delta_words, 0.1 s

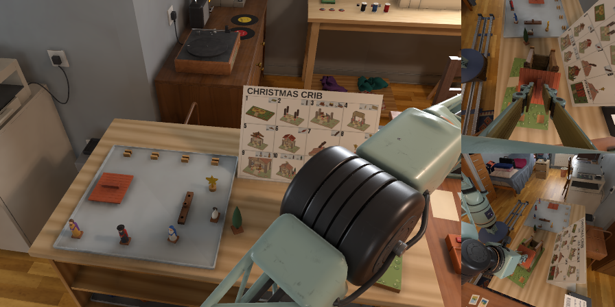R 333 698 631, -44 88 17, 36 0 93, 26. Base. Camera 888, -1 67 74, 100 2 0

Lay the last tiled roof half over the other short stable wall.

R right 2 up 16 near 2 B500500500
